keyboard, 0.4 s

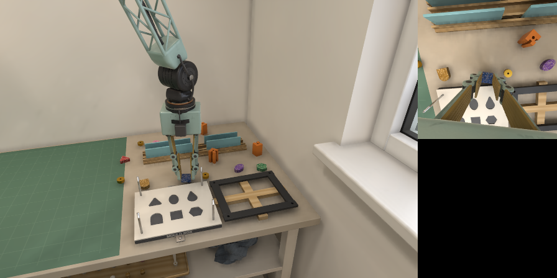R -94 559 782, 0 100 0, 100 0 1, 33. Base. Camera 1404, -1 48 87, 100 3 0

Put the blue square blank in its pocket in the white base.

> a6 r51 s55 q4 x33
